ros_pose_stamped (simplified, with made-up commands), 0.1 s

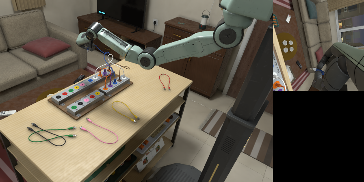R 889 109 290, 22 -58 -78, 93 37 -2, 0, tips 23 42 129, 25 66 131, 8 54 75, -14 52 67. Base. Camera -179 964 931, 49 -65 -58, -76 -64 9
pose: {position: {x: 0.8893, y: 0.1092, z: 0.2905}, orientation: {x: 0.525, y: 0.784, z: -0.191, w: 0.270}}
gripper: {position: 0.0000}
thumb: {thumb_x: 0.0225, thumb_y: 0.0418, thumb_z: 0.1287}
index: {index_x: 0.0246, index_y: 0.0660, index_z: 0.1312}
middle: {middle_x: 0.0079, middle_y: 0.0540, middle_z: 0.0753}
ring: {ring_x: -0.0138, ring_y: 0.0520, ring_z: 0.0667}
base: {forward: 0.0000, left: 0.0000, turn_left: 0.000}

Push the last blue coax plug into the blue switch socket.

pose: {position: {x: 0.8983, y: 0.1085, z: 0.2671}, orientation: {x: 0.521, y: 0.770, z: -0.208, w: 0.303}}
gripper: {position: 0.0005}
thumb: {thumb_x: 0.0235, thumb_y: 0.0522, thumb_z: 0.1236}
index: {index_x: 0.0266, index_y: 0.0556, index_z: 0.1251}
middle: {middle_x: 0.0079, middle_y: 0.0537, middle_z: 0.0756}
ring: {ring_x: -0.0138, ring_y: 0.0521, ring_z: 0.0667}
